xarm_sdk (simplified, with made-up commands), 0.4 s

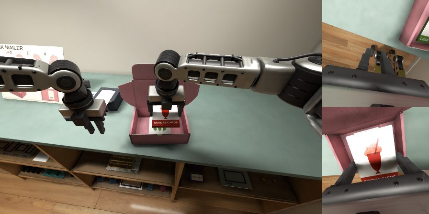R 468 -14 940, 17 0 -99, 2 -100 0, 97. L 388 223 933, 0 0 -100, 1 -100 0, 26. Base. Head 0 44. Camera 123 1 1296, 72 1 -69, 1 -100 0
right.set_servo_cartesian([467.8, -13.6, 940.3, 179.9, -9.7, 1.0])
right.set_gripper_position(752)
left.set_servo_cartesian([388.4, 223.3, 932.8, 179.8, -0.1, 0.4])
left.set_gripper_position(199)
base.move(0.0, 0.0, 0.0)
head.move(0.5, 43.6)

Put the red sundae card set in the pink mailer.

right.set_servo_cartesian([479.5, 8.5, 919.3, 180.0, -10.1, 1.5])
right.set_gripper_position(665)
left.set_servo_cartesian([388.2, 223.2, 933.0, 179.7, -0.1, 0.4])
